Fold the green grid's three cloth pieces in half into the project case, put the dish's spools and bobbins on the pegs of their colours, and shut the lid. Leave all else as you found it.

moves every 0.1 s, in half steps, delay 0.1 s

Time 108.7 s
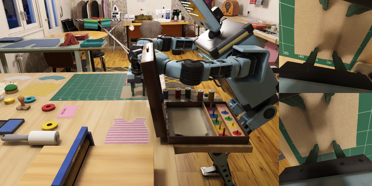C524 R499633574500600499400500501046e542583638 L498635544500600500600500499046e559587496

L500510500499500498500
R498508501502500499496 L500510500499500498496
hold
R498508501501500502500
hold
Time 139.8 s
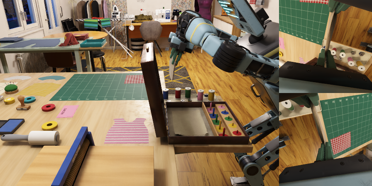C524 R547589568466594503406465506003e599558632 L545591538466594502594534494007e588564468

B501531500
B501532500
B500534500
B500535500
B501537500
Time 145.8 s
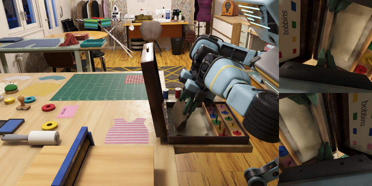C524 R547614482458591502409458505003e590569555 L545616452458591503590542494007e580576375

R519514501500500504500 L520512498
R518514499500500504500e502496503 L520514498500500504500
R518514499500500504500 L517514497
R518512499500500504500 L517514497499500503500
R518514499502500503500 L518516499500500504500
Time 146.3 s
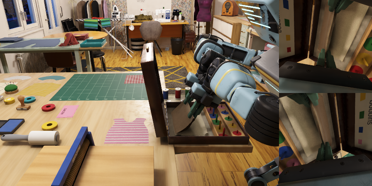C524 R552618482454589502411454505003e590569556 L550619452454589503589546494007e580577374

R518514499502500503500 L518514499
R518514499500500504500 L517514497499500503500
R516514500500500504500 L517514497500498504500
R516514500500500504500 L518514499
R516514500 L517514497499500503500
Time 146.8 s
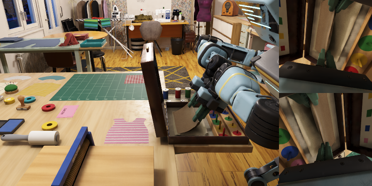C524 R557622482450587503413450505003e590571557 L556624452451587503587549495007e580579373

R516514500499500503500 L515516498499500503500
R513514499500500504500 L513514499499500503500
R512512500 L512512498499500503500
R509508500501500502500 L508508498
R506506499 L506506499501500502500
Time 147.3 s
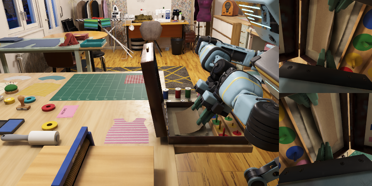C524 R561626482448585503415448505003e589572557 L559627452448586503585552495007e580581373

hold
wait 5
L501500497
hold
hold
L500500500
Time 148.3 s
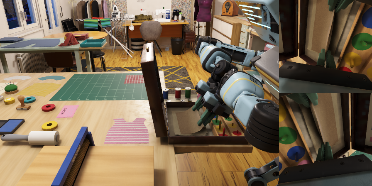C524 R561626481448585503415448505003e589572556 L560628451448585504585552495007e580581373

R501500502500500500518 L500500500500500500513
hold
hold
hold
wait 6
R504494500 L503494501
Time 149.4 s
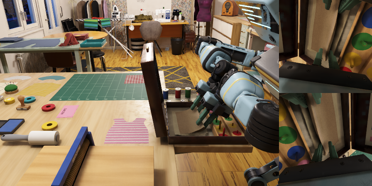C524 R561626482448585503415448505021e589572557 L559628451448585504585552495020e580581373

R506488499 L507488501
R511482499 L511482499
R515478498500500500530 L515476498497500499530
R515470498 L513470499499500498500
R512466500500500496500e508476498 L512468500500500496500
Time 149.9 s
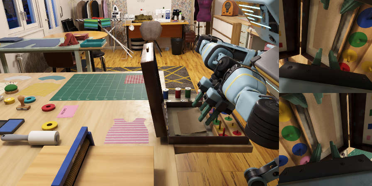C524 R564622481448585503415448505036e590570556 L562623451448585503585552494030e580579373

R504470500500500488500e507480501 L505470501499498489500
R497472499500502484500e504486500 L499472503499500482500
R496476500499502482500 L494474501498500480500
R495476499498500480500 L494474501499500482500
R493476499498500480500 L495476503499500482500
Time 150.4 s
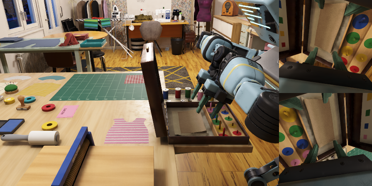C524 R565613481459591503409459506051e591566556 L562615451460592502591540495050e581575374

R493476499501500481500 L492476502499500482500e501486506
R493474499501500481500 L492474502499500482500
R493474499499500482500 L494474501499500482500
R493474499499500482500 L494474501499500482500
R493476499499500482500 L494474501499500482500
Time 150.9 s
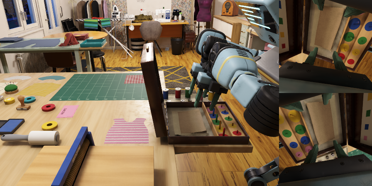C524 R563606481477597502403476506051e591565555 L561608452477597501597523494050e581572376

R495478499498500485500 L494478501498500485500e501482511
R496482500499500487500 L495482503499500487500e503478510
R496486500501500490500 L497486502499500489500e504480507
R497492499501500493500 L497490499499500494500e503486505
Le503492501
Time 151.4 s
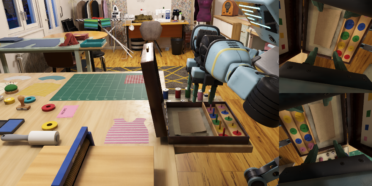C524 R561601481489599501401489505051e590564552 L560603452490599500599510494050e581567379

hold
R500500500
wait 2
B500498500
B500495500
B501492500
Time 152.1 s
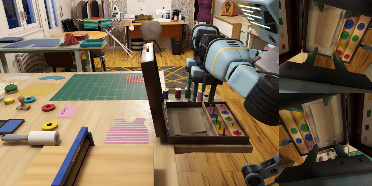C524 R561601481490599501401490505051e590564552 L559602452490599500599510494050e581566379

B501488501
B501485501
B501482501
B501479500
B501476501
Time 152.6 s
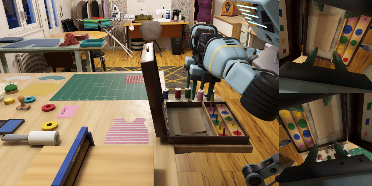C524 R561601488490599501401490505051e590564558 L559602459490599500599510494050e582566386

B502473501
B502471501
B502469501
B502467501
B502465501
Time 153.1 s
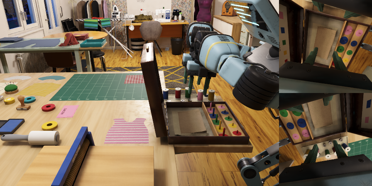C524 R561601502490599501401490505051e590564573 L559602474490599500599510495050e582566401

B503464501
B503463502
B503462502
B502462501
B502462501
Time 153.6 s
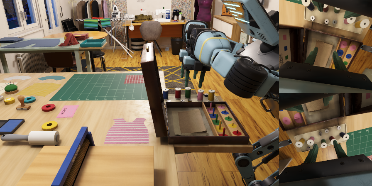C524 R561601524490599501401490504051e589564597 L559602495490599500599510495050e582566425

L500500500 B502461502
B503462502
B503463501
B502465501
B502466501
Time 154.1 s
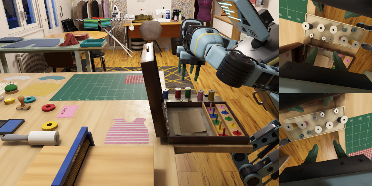C524 R560601543490599501401490504051e588564614 L559602514490599500599510496050e582566441

B502467501
B502469501
B502472501
B502474501
B501477501
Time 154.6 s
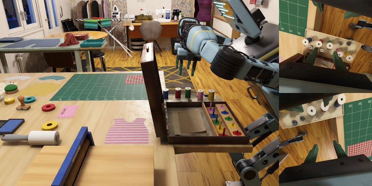C524 R560601560490599501401490504051e588564631 L559602531490599500599510496050e582566459

B501479501
B501482501
B501486501
B501489500
B501492500
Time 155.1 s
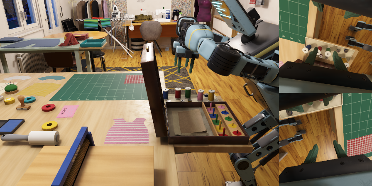C524 R560601570490599501401490503051e587564641 L559602542490599500599510496050e583566469

B500496500
B501498500
B505495500
B510489501
B516483501
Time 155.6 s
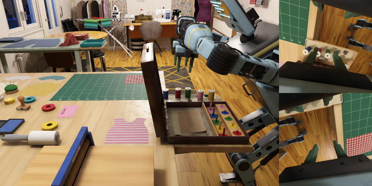C524 R560601573490599501401490503051e586564644 L558602544489599500599511497050e582566472

B521477501
B526473502
B529469502
B532467502
B532466502
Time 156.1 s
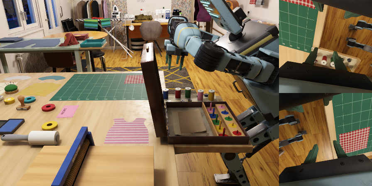C524 R548601586490599501401490503051e574564657 L546602557490599500599510497050e571566485

B532466502
B531467502
B528470502
B525474502
B521478501
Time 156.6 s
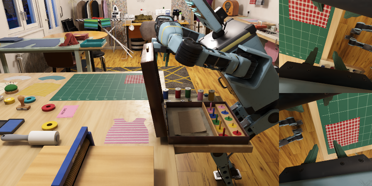C524 R530601604490600500401490502051e557564675 L530602576490599500599510498050e555566503

B516483501
B510489501
hold
hold
hold
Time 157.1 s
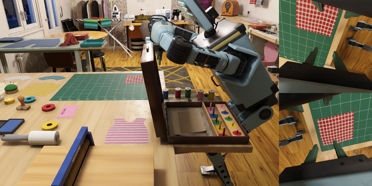C524 R523601612490600500401490501051e549564683 L522602583490599499599510498050e548566511

hold
hold
R494506506 L491506505
R487514510499500498500 L485514511501500497500
R475526517500502496500 L474524519500502496500
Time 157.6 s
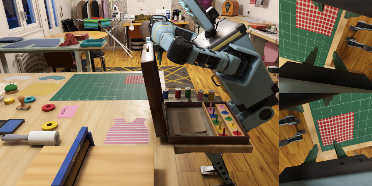C524 R523602612490600500401490501051e549565684 L522603583490599500599510498050e547567512

R464534523501502495500 L464532525500502496500
R462536526499502494500 L460536527500502496500
R462536526499502494500 L462538526500502496500
R463536528500502496500 L462536526501502495500
R462536526500502496500 L460536527501502495500
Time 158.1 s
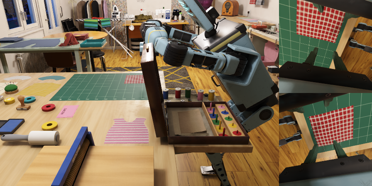C524 R514610618495600500400495503051e548571686 L513611590494600499600505497050e543572519

R462536526500502496500 L460536527500502496500
R464536525500502496500 L462534526500502496500
R471528519500502496500 L471528521
R484518512 L480518514501500497500
R494508506 Le500498509
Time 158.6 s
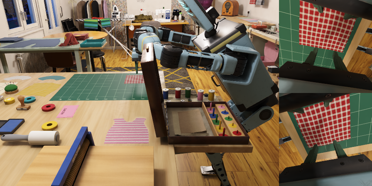C524 R504620625500600500400500505051e547578687 L503621597500600500600500495050e540578531

L498502501
hold
hold
R497506499 L498506501
R497514499 L497514502
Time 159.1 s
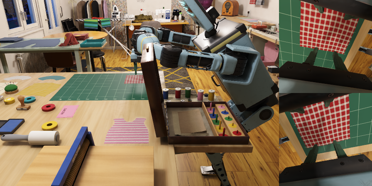C524 R503620625500600500400500505051e547578687 L502622597500600500600500495050e540578531

R497526502e498506501 L494526501
R497534502 L494534501
R495536503500502500500 L492536502
R495536503 L492534502501502502500
R496528500500500500500 L494528501
